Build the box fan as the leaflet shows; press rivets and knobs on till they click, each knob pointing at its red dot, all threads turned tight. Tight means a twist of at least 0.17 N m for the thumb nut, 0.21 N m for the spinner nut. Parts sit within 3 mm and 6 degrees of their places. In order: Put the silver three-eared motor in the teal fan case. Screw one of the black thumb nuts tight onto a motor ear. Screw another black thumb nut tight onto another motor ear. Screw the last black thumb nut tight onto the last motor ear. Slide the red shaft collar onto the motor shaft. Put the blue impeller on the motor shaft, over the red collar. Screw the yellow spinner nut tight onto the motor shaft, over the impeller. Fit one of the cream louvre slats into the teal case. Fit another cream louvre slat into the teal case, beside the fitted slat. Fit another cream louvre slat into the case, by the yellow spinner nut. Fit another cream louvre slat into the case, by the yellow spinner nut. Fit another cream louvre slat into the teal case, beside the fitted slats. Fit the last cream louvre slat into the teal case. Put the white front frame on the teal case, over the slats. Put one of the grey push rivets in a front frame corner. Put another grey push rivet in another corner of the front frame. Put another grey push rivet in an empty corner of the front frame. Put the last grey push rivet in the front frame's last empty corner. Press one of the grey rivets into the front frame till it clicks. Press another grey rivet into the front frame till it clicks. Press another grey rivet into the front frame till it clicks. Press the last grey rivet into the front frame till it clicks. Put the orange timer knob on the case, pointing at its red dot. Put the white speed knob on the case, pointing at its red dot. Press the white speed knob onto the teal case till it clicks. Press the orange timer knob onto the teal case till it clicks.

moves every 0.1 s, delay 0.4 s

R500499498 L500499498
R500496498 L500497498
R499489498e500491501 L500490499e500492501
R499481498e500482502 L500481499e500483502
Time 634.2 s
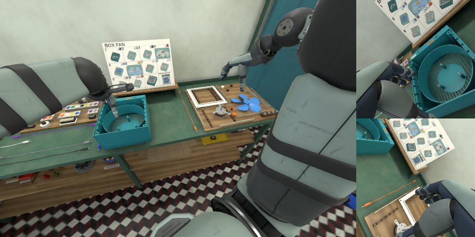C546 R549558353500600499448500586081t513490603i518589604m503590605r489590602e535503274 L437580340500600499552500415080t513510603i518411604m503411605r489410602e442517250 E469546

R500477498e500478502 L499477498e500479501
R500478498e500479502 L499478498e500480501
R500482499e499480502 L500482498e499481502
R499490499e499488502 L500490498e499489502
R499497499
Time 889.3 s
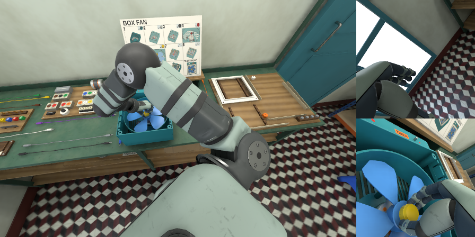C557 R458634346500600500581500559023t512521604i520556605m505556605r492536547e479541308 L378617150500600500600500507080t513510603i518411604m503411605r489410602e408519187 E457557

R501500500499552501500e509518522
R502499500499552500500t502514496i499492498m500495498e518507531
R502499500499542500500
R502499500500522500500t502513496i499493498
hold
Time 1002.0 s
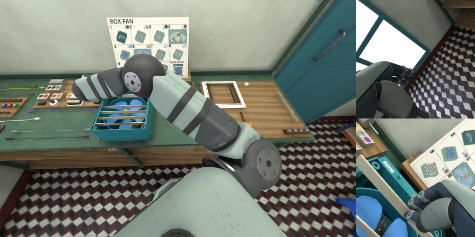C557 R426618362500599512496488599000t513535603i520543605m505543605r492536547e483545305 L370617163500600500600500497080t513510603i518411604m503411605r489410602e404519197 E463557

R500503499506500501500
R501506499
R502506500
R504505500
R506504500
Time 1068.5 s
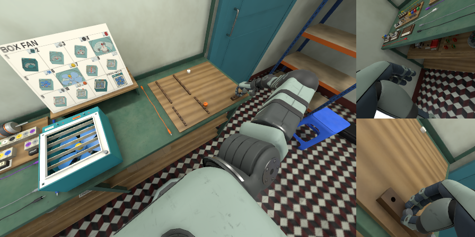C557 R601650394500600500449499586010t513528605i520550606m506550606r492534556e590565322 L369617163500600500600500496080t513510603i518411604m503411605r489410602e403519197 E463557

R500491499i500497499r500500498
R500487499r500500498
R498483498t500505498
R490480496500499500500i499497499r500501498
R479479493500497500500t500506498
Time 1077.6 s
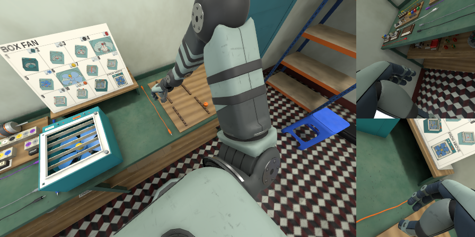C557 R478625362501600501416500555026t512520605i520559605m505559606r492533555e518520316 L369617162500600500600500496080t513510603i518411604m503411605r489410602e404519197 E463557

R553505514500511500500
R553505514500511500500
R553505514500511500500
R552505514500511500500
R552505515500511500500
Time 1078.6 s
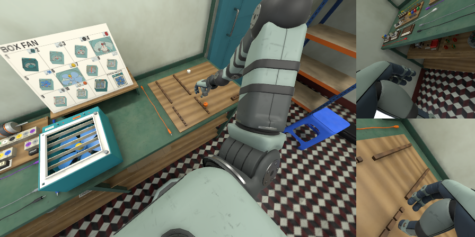C557 R535632377500600500446500584026t512520605i520559605m505559606r492533555e549523324 L369617163500600500600500496080t513510603i518411604m503411605r489410602e403520197 E463557

R552505514501511500500
R553505514500511500500
R552505513500511500500
R552505513500511500500
R552504514500511500500
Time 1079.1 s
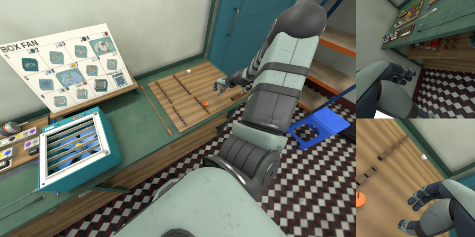C557 R563635385500600500465500594026t512520605i520559605m505559606r492533555e562530325 L369617163500600500600500496080t513510603i518411604m503411605r489410602e403520197 E463557

R552504514501511499500
R550505513501511499500
R546506512500510500500
R531512508500507500500
R515517503
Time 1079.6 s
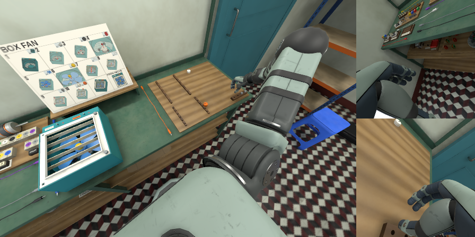C557 R592638393500600499486500599026t512520605i520559605m505559606r492533555e574540326 L369617163500600500600500496080t513510603i518411604m503411605r489410602e403520197 E463557

R505512500501501500500
hold
hold
hold
hold
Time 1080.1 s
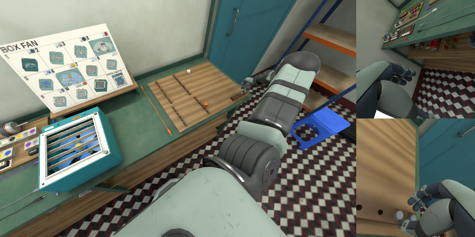C557 R609645398500600499498501600026t512520605i520559605m505559606r492533555e583553326 L369617163500600500600500496080t513510603i518411604m503411605r489410602e403519197 E463557

hold
R499499499
R498499499
hold
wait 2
R499505499t500502500i500498501m500498500
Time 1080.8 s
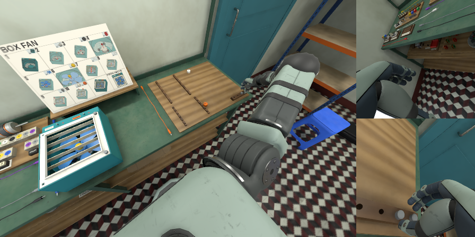C557 R609645398500600500498500600026t512520605i520559605m505559606r492533555e583554326 L369617163500600500600500497080t513510603i518411604m503411605r489410602e403520197 E463557

R499510499500500499500t501506499i499499500m500497499
R501512498t500502500i500499500m500498500
R501511498i500499500
R500507499i500499500
R500501499
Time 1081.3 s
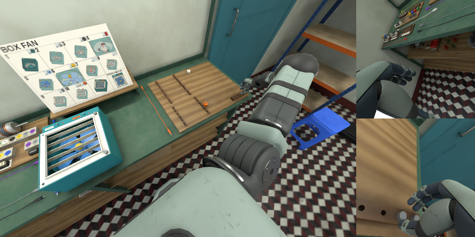C557 R608647398500600500498500600024t512521605i520558606m505558606r492533555e583555326 L369617163500600500600500496080t513510603i518411604m503411605r489410602e403520197 E463557

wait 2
Rt500502500i500498500m500498500
Rt500506500i500495500m500494500
Ri500495500
Rt500506500i500495500m500494500
Rt500505500i500494500m500494500
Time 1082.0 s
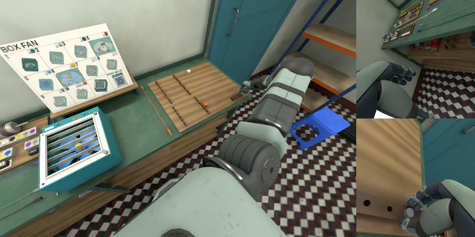C557 R608651398501600500498500600021t513523605i520556605m505556606r492533555e584558326 L369617163500600500600500496080t513510603i518411604m503411605r489410602e403520197 E463557

Rt500501500i500494500m500499500
Rm500500499
Rt500507498i499498499m500496498
Rt501510497i499498498m500494497r500500498
Rt501509498i499499499m500495499
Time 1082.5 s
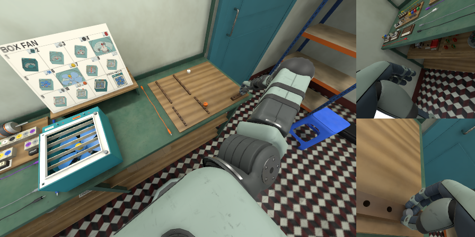C557 R608650398501600500498500600010t513528605i520550606m505550607r492533555e584558326 L369617163500600500600500496080t513510603i518411604m503411605r489410602e403519197 E463557

R500496499t501507498i500498499r500500497
R500491499i500497499m500495498
R500486499t500506498r500500498
R498483499
R492480496500498500500t500507498i499497499r500501498e496481497
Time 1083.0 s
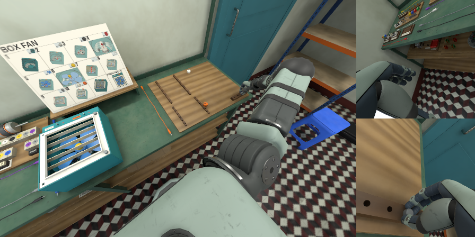C557 R608650398500600500498500600008t513529605i520550606m505550606r492533554e584558326 L369617163500600500600500496080t513510603i518411604m503411605r489410602e403520197 E463557

R483478492500495500500t500508498
R469481487500490500500
R456486482500487500500r500501499
R450488480500485500500
R449489480500484500500
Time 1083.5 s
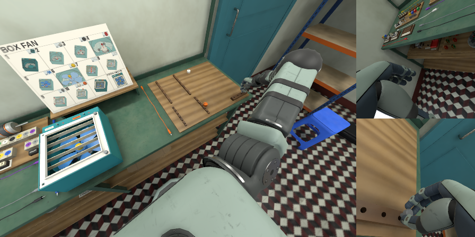C557 R606643397500600500496500600008t513528605i520549605m506550606r492534551e582552326 L369617163500600500600500496080t513510603i518411604m503411605r489410602e403520196 E463557

R450489480500485500500t500509497i499496499r500500499
R450489480500485500500
R450489480500485500500
R449489480499485501500e481482494
R450489481499484501500
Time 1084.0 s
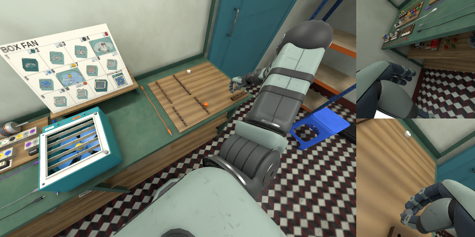C557 R581635388501600500471500596008t513529605i520549605m506550606r492535549e572536325 L369617163500600500600500496080t513510603i518411604m503411605r489410602e403520197 E463557

R450489481500484500500
R450489480500485500500
R450489480500485500500
R450489480500485500500
R451489480499485501500
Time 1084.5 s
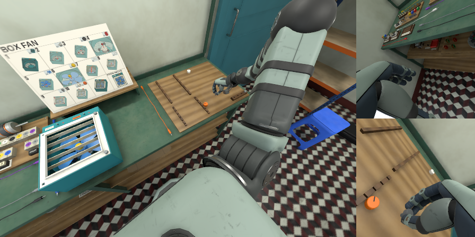C557 R554629377500600500444500583008t513529605i520549606m506550606r492535549e560525322 L369617163500600500600500497080t513510603i518411604m503411605r489410602e403520197 E463557

R451489480499485501500
R451489481500485500500
R450489481500485500500
R450489480500485500500
R451489480500485500500
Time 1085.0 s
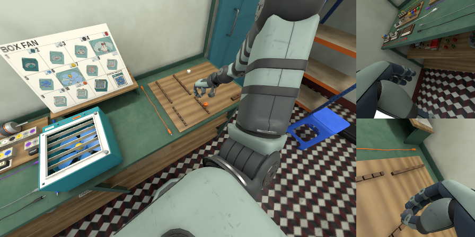C557 R526623367500600500423500564008t513529605i520549606m506550606r492535549e547518319 L369617163500600500600500497080t513510603i518411604m503411605r489410602e403519197 E463557

R451489480500485501500
R451489481500485501500
R451489481500484500500
R452489481499485500500
R455490482500486501500
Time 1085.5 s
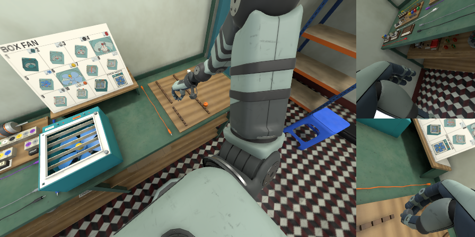C557 R498618356501600500408500540008t513529605i520549606m506550606r492535549e533513313 L369617163500600500600500497080t513510603i518411604m503411605r489410602e403519197 E463557

R464492485500489501500
R475494489500492500500
R487496495500496500500
R497498498500498501500
hold
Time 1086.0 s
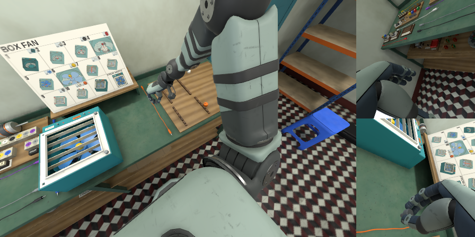C557 R472612347500600500401500513008t513529605i520549606m506550606r492535549e520512308 L369617163500600500600500497080t513510603i518411604m503411605r489410602e404519197 E463557

hold
hold
hold
R502500501
R503500501
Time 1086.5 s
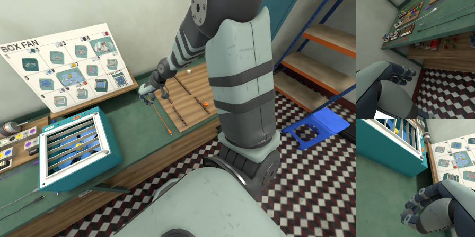C557 R467611344500600500400500507008t513529605i520549606m506550606r492535549e517513306 L369617163500600500600500497080t513510603i518411604m503411605r489410602e404519197 E463557

hold
hold
hold
B501501501
R502500500 B506507509
B514518524
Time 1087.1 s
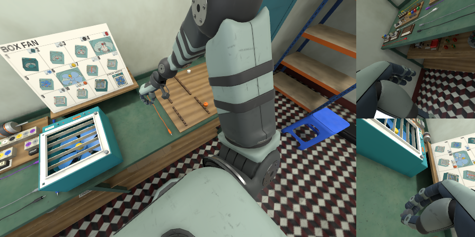C557 R467611345500600500400500507008t513529605i520549606m506550606r492535549e517513307 L369617163500600500600500496080t513510603i518411604m503411605r489410602e404519197 E463557

B522531539
B528540549
B531544553
B530541551
B525534543
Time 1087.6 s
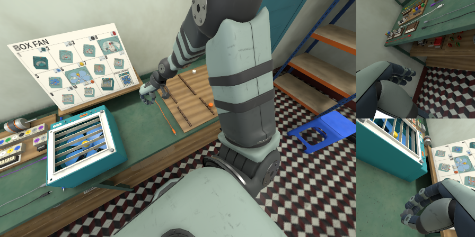C557 R466611345499600500400499507008t513529605i520549606m506550606r492535549e517513306 L368616162499600500600501497080t513510603i518411604m503411605r489410602e402520198 E463557

B517523530
B507510513
hold
hold
hold
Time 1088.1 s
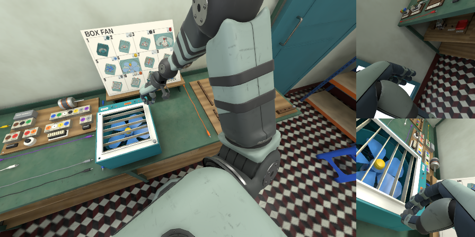C557 R469611345501600500400501507008t513529605i520549606m506550606r492535549e523513306 L370618162501600500600499496080t513510603i518411604m503411605r489410602e408519198 E463557

hold
hold
hold
hold
hold
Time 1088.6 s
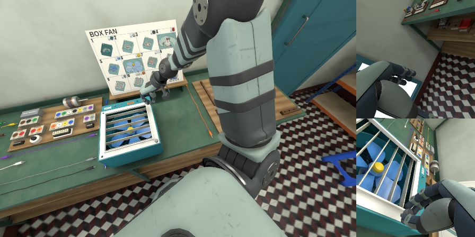C557 R467611345499600500400499507008t513529605i520549606m506550606r492535549e516513307 L369616162499600500600501497080t513510603i518411604m503411605r489410602e402519196 E463557

hold
R487500499500498500500
R472500497500495500500
R461501496500493500500
R455501496500492500500
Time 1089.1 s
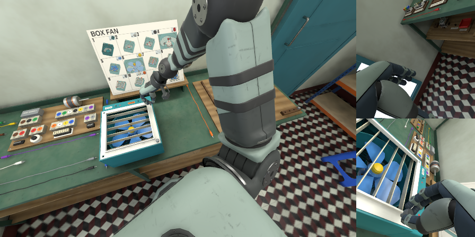C557 R467611345500600500400500507008t513529605i520549606m506550606r492535549e517513307 L369617163500600500600500497080t513510603i518411604m503411605r489410602e403519197 E463557

R453500496500491500500
R454500496500491501500
R454501495500492501500
R453501495500492500500
R453500496500491500500
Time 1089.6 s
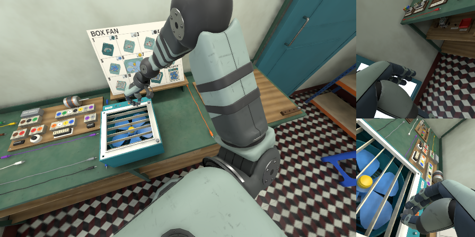C557 R449612344500600500400500496008t513529605i520549606m506550606r492535549e509518308 L369617163500600500600500496080t513510603i518411604m503411605r489410602e404520197 E463557

R453500496500491501500
R455501497500492501500
R459502497500493501500
R474509498500495501500
R490514499
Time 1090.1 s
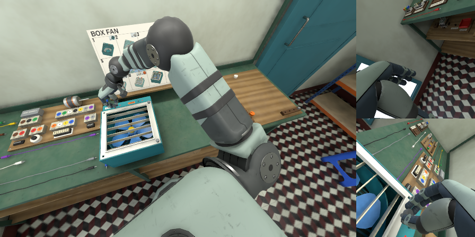C557 R422612341501600500402501479008t513529605i520549606m506550606r492535549e497531312 L369617163500600500600500497080t513510603i518411604m503411605r489410602e404519197 E463557

R499510499
hold
R502499500
hold
R502500500
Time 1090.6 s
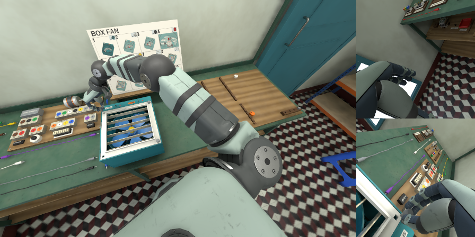C557 R407617340500600499405500470008t513529605i520549606m506550606r492535549e489550316 L370617162500600500600500496080t513510603i518411604m503411605r489410602e404519196 E463557

R502503500
R502506500501500500500
R502508500
R502509499
R502510499
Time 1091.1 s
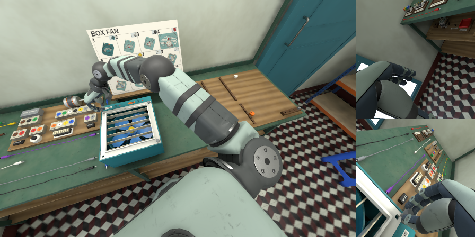C557 R407618340500600500405500470008t513529605i520549606m506550606r492535549e488550316 L370617162500600500600500497080t513510603i518411604m503411605r489410602e404519197 E463557

R502509500
R501505500
hold
hold
hold
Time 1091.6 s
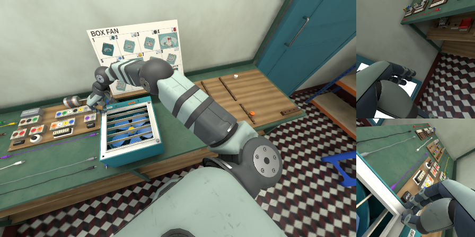C557 R407623340500600500405500470008t513529605i520549606m506550606r492535549e487553316 L370617162500600500600500497080t513510603i518411604m503411605r489410602e404519197 E463557

Rt500504499i500498499m500498499
Rt499500500i500500501m500500501
Rt500499500i500501500m500501500
R502500500
Rt500499499i500501499m500501499
R502498500t500499500i500502500m500502500
R502491500t500495500i499506500m500505500
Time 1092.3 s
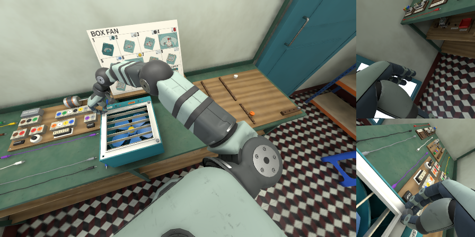C557 R407624340500600500405500470009t513528605i520549606m506550606r492535549e487554316 L369617163500600500600500497080t513510603i518411604m503411605r489410602e404519197 E463557

R504483499t500493500i499509500m500507500r500499503
R513481499500501500500t500494500i500506500r500499505
R524483500500503500500t499497500
R538489501500505500500r500500504
R550495502500506500500
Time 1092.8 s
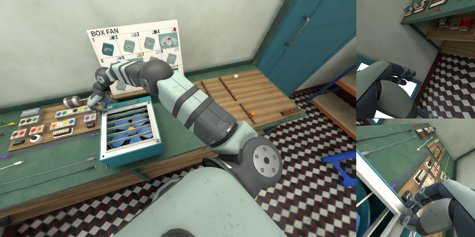C557 R407623340500600500405500470014t513526605i520552606m506553606r492535549e488553316 L370617162500600500600500496080t513510603i518411604m503411605r489410602e404519197 E463557

R555498502500507500500
R555498502499507500500
R555498502499506500500
R555498502500506499500
R554498502500507499500
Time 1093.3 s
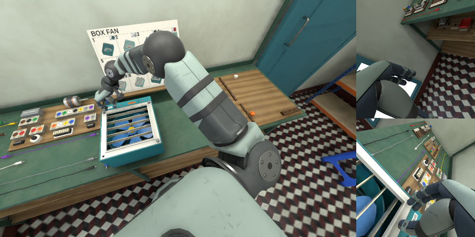C557 R422616341500600501403500477026t512520605i520558606m506558606r492534555e495535313 L370617162500600500600500496080t513510603i518411604m503411605r489410602e404519197 E463557

R552498502500507500500
R544499502500505500500
R533499501499504500500
R518499500
R506500500500501499500
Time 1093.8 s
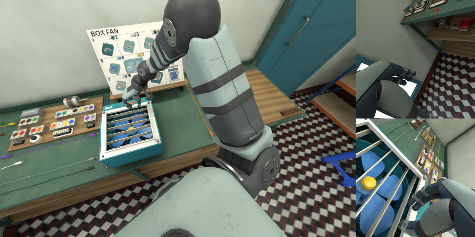C557 R452615342500600500401500490026t512520605i520558606m506558606r492534555e508520309 L369617163500600500600500496080t513510603i518411604m503411605r489410602e404519197 E463557

R501500500
hold
hold
B497494496
B491484489
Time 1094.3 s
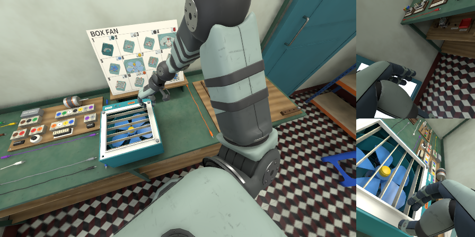C557 R466614343500600500400500496026t512520605i520558606m506558606r492534555e514516309 L369617163500600500600500496080t513510603i518411604m503411605r489410602e403519197 E463557

B485472481
B479462474
R507499501 B475453469
B472448466
B470446464
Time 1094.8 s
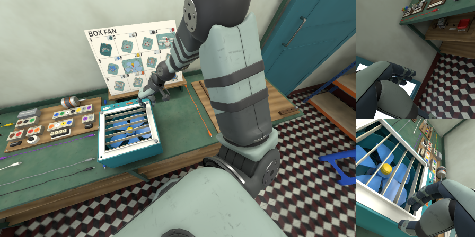C557 R467614343501600500400501496026t512520605i520558606m506558606r492534555e517515309 L370618163501600500600499496080t513510603i518411604m503411605r489410602e406519197 E463557

B469446463
B471448464
B474453467
B478460472
B483469478
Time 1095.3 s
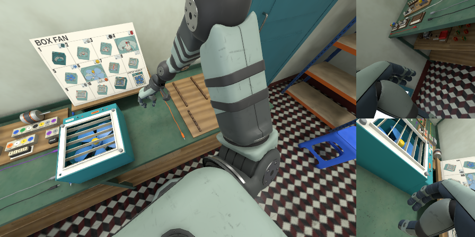C557 R466614343500600500400500496026t512520605i520558606m506558606r492534555e514515308 L369617162500600500600500497080t513510603i518411604m503411605r489410602e404519196 E463557

B489479486
B495490494
hold
hold
hold
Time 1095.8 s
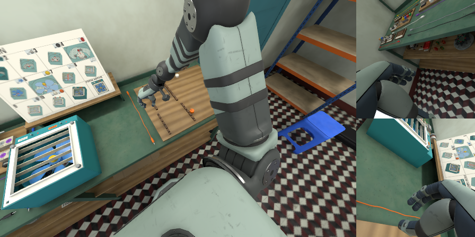C557 R465614343500600500400500496026t512520605i520558606m506558606r492534555e512516308 L369616162499600500600501497080t513510603i518411604m503411605r489410602e402520196 E463557

hold
hold
hold
hold
hold
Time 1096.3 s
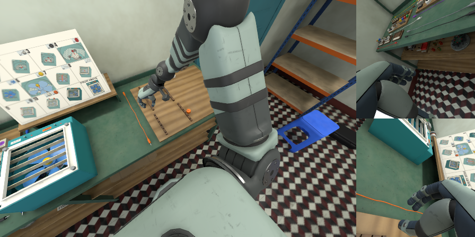C557 R466615343501600500400501496026t512520605i520558606m506558606r492534555e515516309 L369618163500600500600500496080t513510603i518411604m503411605r489410602e404519197 E463557

hold
E501500
E514500
E541500
E575500
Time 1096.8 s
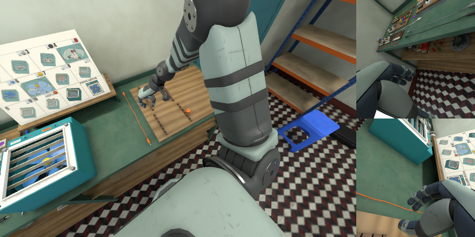C557 R466614343500600500400500496026t512520605i520558606m506558606r492534555e514516309 L369617163500600500600500497080t513510603i518411604m503411605r489410602e404519197 E463557

E604500
E621500
E621500
E603500
E571500
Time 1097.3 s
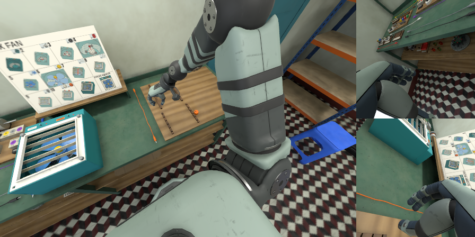C557 R482614347500600500401500511026t512520605i520558606m506558606r492534555e525516306 L361617182500600500598500482080t513510603i518411604m503411605r489410602e399519211 E472557

hold
hold
hold
hold
hold
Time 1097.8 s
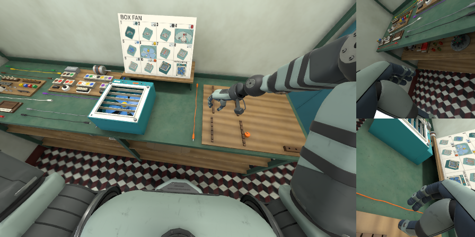C557 R548614338500600500423500564026t512520605i520558606m506558606r492534555e561515280 L356617267500600500572500431080t513510603i518411604m503411605r489410602e404519270 E505557

hold
R503500498t500502500i500498500m500499500
R515502493500504500500m500498500
R529505486500507500500
R542508481500510500500
R549510478500512500500
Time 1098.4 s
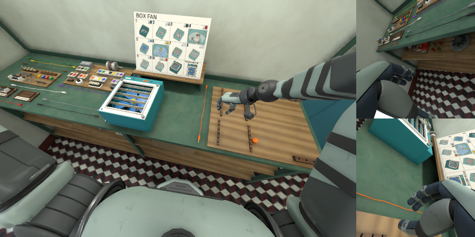C557 R553614335500600500427500568026t512520605i520558606m506558606r492534555e564515277 L358617275500600500568500427080t513510603i518411604m503411605r489410602e406519275 E508557

R552511477500513500500
R552510477501513500500
R551510477500513500500
R551510477500513500500
R551510477500512500500
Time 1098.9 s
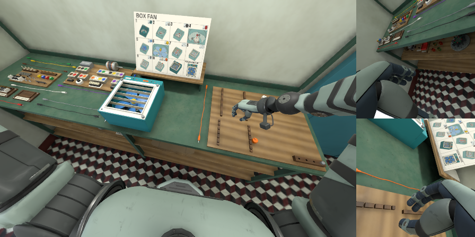C557 R573618327500600500439501579022t512522605i520557606m506557606r492534555e573515274 L358617275500600500568500427080t513510603i518411604m503411605r489410602e406519275 E508557

R551510477500512500500
R552510477500513500500
R551510477500513500500
R551510477500513499500
R551510477500513499500
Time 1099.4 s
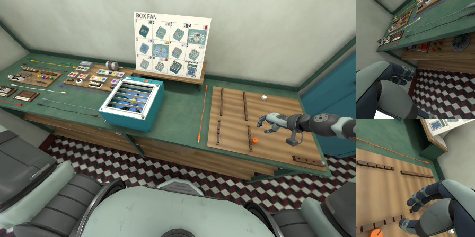C557 R600624315500600500460500592022t512522605i520556606m506556606r492534555e589518267 L358617275500600500568500427080t513510603i518411604m503411605r489410602e406520275 E508557

R550510477500513500500
R550510477500513500500
R551510477500513500500
R551510477500513500500
R550510477500513499500
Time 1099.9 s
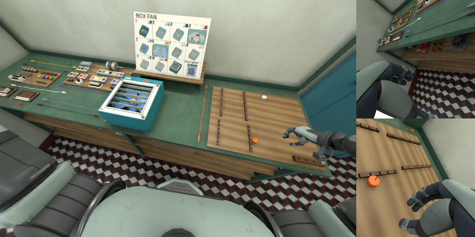C557 R628630302500600500484500599022t512522605i520556606m506556606r492534555e603525259 L358617276500600500568500427080t513510603i518411604m503411605r489410602e406520276 E508557

R550510477501512499500
R549510478501512500500
R545511479500512500500
R530515485500508499500
R514519493500504499500
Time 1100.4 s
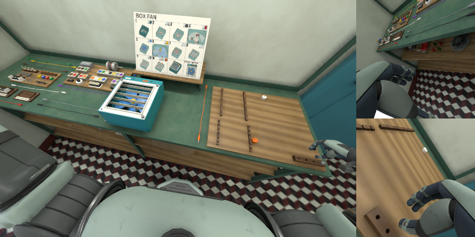C557 R656636290500600500508500600022t512522605i520556606m506556606r492534555e615536250 L358617276500600500568500427080t513510603i518411604m503411605r489410602e406520276 E508557

R504512498
R500503499
hold
hold
hold
